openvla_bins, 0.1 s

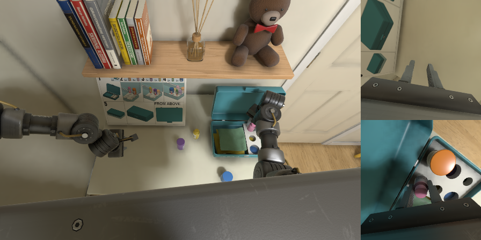R 364 29 860, 0 50 87, 69 63 -36, 34. L -259 107 783, 0 14 99, 3 99 -14, 32. Base. Head -6 60. Camera 1619, 0 -50 -87

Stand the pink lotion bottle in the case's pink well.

128 129 128 128 128 128 65 128 128 128 128 128 128 75 128 128 128 128 128
